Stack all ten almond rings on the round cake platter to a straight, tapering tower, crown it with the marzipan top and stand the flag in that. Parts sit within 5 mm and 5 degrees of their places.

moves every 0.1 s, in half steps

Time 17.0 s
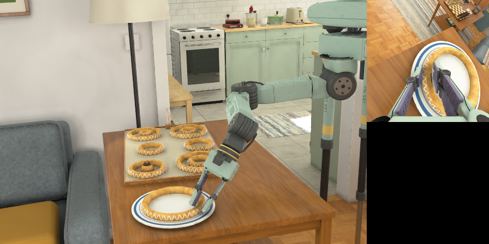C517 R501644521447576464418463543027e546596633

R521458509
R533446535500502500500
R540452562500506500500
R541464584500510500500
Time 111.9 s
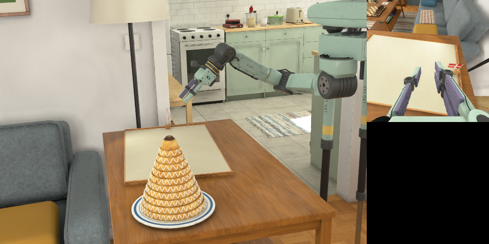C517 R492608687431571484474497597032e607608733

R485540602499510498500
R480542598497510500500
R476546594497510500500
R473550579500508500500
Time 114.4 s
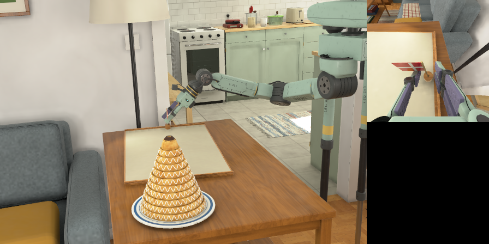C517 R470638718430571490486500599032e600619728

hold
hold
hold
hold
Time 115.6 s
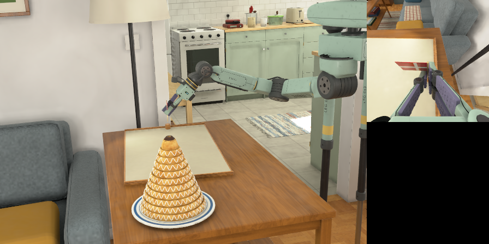C517 R471627715430571490485500599002e599615729

R503418443500494500500
R504426420500492500500
R505436408500490500500
R505444405500490500500e473476490
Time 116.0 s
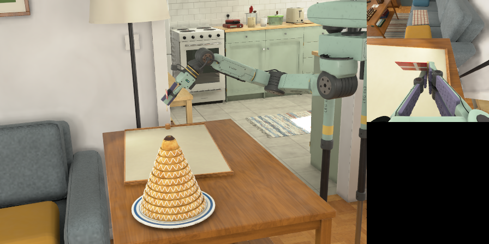C517 R472612698431571485479500598002e594606728

R504450403500490500500e468476486
R506452402500488500500e467474485
R507456401500488500500
R505456398498488501500
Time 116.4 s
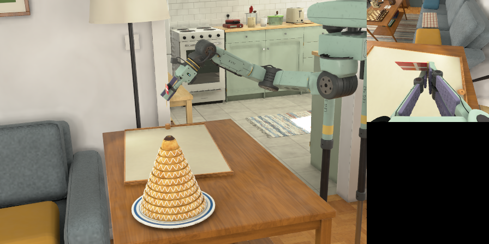C517 R473602677432571480471500596002e587601725

R505458398498488501500
R506462399499486498500
R507464394499486498500
R506464392500486500500
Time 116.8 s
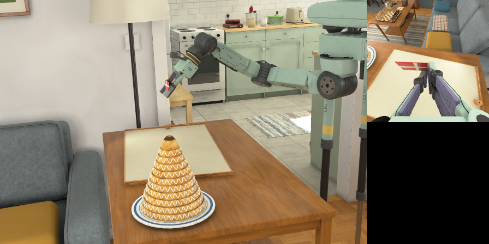C517 R474594657435571474463501593002e578594719

R507466394501486502500
R506468396498486501500
R507466394498486501500
R507468394500486500500
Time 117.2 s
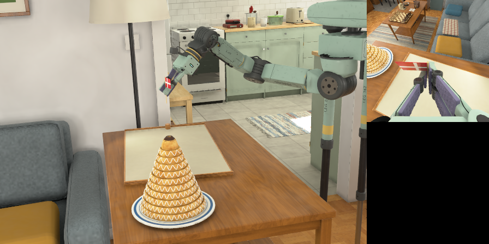C517 R476586631438571466453500588002e569588711

R507470394500486500500
R507472394498488501500
R506474392498488501500
R506474392498486501500
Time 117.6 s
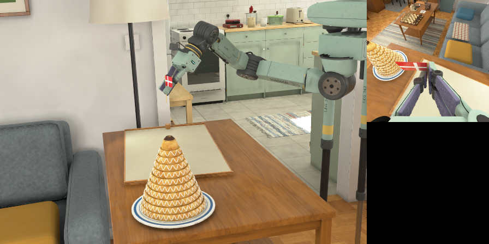C517 R477580608441571461444500583002e560581698

R507478394500486500500
R507478391500486500500
R506480389498488501500
R508482388498488501500
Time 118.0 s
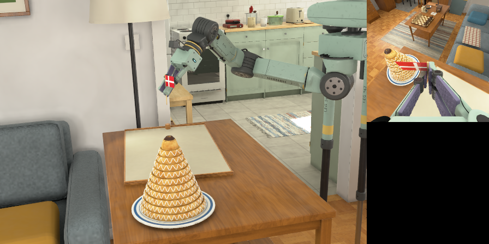C517 R478576584446571455437501577002e553575683

R509484393500488503500e475484417
R507484391500488503500e479488416
R506490392498490501500
R506494389498490501500
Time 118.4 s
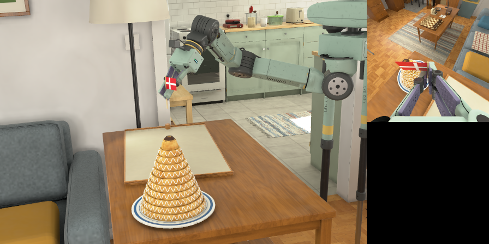C517 R480573560450571450430501572002e548572664

R508500388498490501500
R507508394500492500500
R505518408500492503500
R503526426500494503500
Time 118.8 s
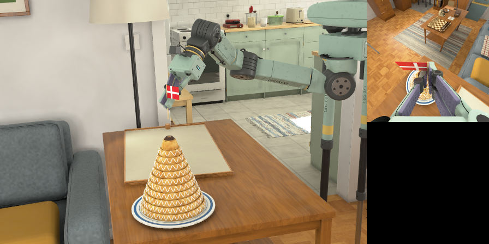C517 R481575539453571447426500567002e547570646

R502532452498496501500
R501530474
R500524493500498500500
R500518497
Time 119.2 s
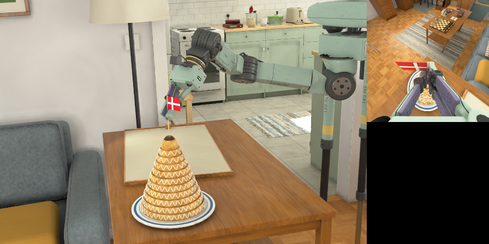C517 R482581534453570446425500566002e547573641

R500512500
R498508501
hold
hold
hold
